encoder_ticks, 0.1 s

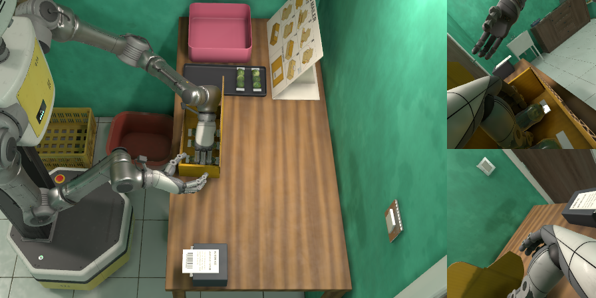R joints -2 1 -21 125 -8 -53 101, 591 -105 992, 60 77 -22, 72 -64 -26, 79, tips 11 3 134, 25 98 136, 7 98 136, -12 99 131. L joints 37 26 -39 89 78 -65 -49, 606 21 828, 1 -21 -98, -1 98 -21, 44, tips 13 -19 134, 25 -80 136, 7 -78 135, -12 -80 132. Torso joints 784. Base. Camera 668 -899 2418, 1 52 -85, 100 4 4
2030,2055,1811,3473,1961,1441,3202,79,11,3,134,25,98,136,7,98,136,-12,99,131,2465,2341,1600,3066,2937,1312,1495,44,13,-19,134,25,-80,136,7,-78,135,-12,-80,132,784,0,0,2048

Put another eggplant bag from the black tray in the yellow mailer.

2030,2055,1811,3473,1961,1441,3202,79,11,3,134,25,99,136,7,98,136,-12,99,131,2467,2343,1601,3074,2937,1309,1503,44,14,-20,134,25,-80,136,7,-81,135,-12,-80,132,784,0,0,2048
